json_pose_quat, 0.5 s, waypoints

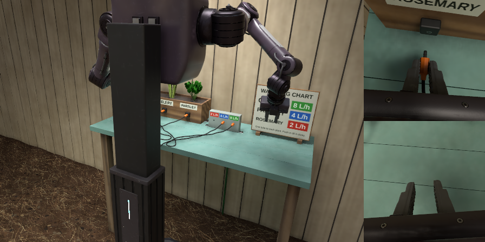R 385 -356 1020, 52 9 -85, 18 -98 0, 28. L 564 517 882, 51 3 -86, 5 -100 0, 13. Base. Camera -747 -494 1394, 83 43 -35, 47 -88 3
{"right": {"position": [0.385, -0.356, 1.020], "rotation": [0.024, -0.958, -0.087, -0.272], "gripper": 0.028}, "left": {"position": [0.564, 0.517, 0.882], "rotation": [0.006, -0.964, -0.024, -0.266], "gripper": 0.013}, "base": [0.000, 0.000, 0.000]}

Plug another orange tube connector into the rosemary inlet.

{"right": {"position": [0.385, -0.357, 1.020]}, "left": {"position": [0.581, 0.515, 0.879], "rotation": [0.001, -0.964, -0.007, -0.265], "gripper": 0.000}}
